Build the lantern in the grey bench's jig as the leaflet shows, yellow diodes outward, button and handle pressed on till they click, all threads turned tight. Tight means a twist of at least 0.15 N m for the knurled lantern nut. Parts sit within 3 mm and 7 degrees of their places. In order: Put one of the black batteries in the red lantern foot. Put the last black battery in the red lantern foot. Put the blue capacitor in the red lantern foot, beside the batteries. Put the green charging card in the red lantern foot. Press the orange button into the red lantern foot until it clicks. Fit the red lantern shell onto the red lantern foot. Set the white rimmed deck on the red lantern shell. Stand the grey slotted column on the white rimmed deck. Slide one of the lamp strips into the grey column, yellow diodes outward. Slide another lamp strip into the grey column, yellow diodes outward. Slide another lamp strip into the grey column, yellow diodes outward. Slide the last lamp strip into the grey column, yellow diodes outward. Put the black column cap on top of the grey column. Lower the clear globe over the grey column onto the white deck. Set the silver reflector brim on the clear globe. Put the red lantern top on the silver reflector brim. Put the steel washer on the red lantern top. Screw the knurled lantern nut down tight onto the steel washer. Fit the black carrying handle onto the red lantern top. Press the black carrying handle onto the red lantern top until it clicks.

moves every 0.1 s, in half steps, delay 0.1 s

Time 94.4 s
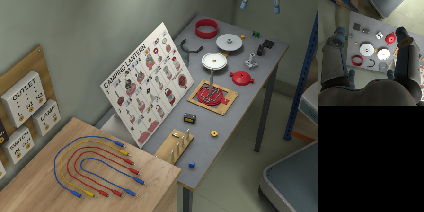C547 R597764647500600500413500450160t500407658i593500658m500593658r407500658e659717616

hold
R500494500
R500480500e500482500
R500464500e500464500
R500452500e500454500
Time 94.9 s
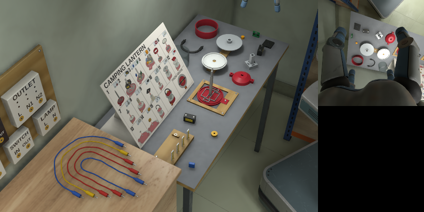C547 R597761647500600500413500450160t500407658i593500658m500593658r407500658e659716616

R500452500e498456500
R500458500e500458500
R500472500e502462500
hold
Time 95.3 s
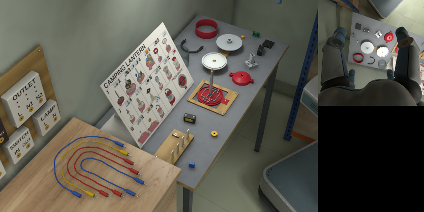C547 R597752647500600500413500450160t500407658i593500658m500593658r407500658e659707616

hold
R500500500
hold
hold
hold
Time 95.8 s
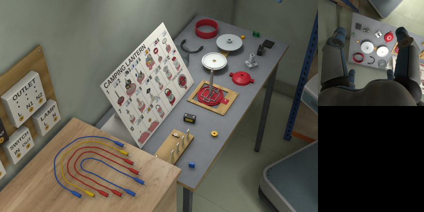C547 R597751647500600500413500450160t500407658i593500658m500593658r407500658e659704616

B501500503
B502500511
B504500521
B507500531
